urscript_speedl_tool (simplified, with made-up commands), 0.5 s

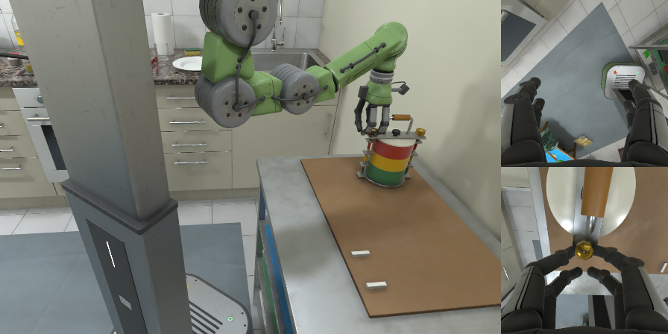R 362 441 875, 0 100 0, 18 0 -98, 21, tips 18 -18 146, 18 19 146, -18 11 144, -18 -11 144. L -451 433 1236, 0 100 0, 83 0 -55, 126, tips 18 74 147, 18 -74 147, -18 -74 147, -18 74 147. Base. Camera 629, 2 56 83, 100 -3 0

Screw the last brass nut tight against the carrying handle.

right: speedl(in_tool([0.018, -0.032, 0.001, 0.00, 0.00, 2.09]), a=5)
right: rq_move(243)
right: set_thumb([0.002, 0.004, -0.002])
right: set_index([0.000, -0.002, 0.000])
right: set_middle([0.000, -0.003, 0.000])
right: set_ring([0.000, 0.000, 0.000])
left: speedl(in_tool([0.000, 0.000, 0.000, 0.00, 0.00, 0.00]), a=5)
left: rq_move(0)
left: set_thumb([0.000, 0.000, 0.000])
left: set_index([0.000, 0.000, 0.000])
left: set_middle([0.000, 0.000, 0.000])
left: set_ring([0.000, 0.000, 0.000])
set_base([0.000, 0.000, 0.000])
